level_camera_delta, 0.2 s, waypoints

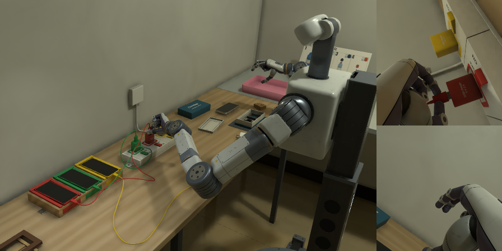R 405 672 2025, -66 70 27, -65 -71 27, 69, tips 15 5 124, 23 88 126, 6 89 125, -10 40 66, -22 40 59. L -139 796 1578, -90 34 27, -27 6 -96, 3, tips 15 -34 107, 18 -58 108, 6 -45 62, -10 -43 55, -22 -42 50. Base. Camera 894, 2 44 90, 100 -5 0

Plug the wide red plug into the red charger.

R498501501500500500499t499501500m500501500r500500500l500500500 L500513500500498499497t506477484i505521485m500501501r500500500l501500500
